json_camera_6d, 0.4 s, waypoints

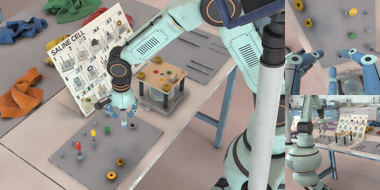R -67 79 1299, 0 71 71, -11 -70 70, 44, tips 0 -30 146, 26 15 146, -26 16 147. Base. Camera 1100, -1 -71 -70
{"arm": {"position": [-0.067, 0.079, 1.299], "rotation": [-0.994, 0.080, -0.075, -0.109, -0.703, 0.702], "gripper": 0.044, "thumb": [0.000, -0.030, 0.146], "index": [0.026, 0.015, 0.146], "middle": [-0.026, 0.016, 0.147]}, "base": [0.000, 0.000, 0.000]}

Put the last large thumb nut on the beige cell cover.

{"arm": {"position": [-0.088, 0.150, 1.260], "rotation": [-0.769, 0.452, -0.453, -0.640, -0.541, 0.546], "gripper": 0.044, "thumb": [0.000, -0.030, 0.146], "index": [0.026, 0.015, 0.147], "middle": [-0.026, 0.015, 0.147]}, "base": [0.000, 0.000, 0.000]}
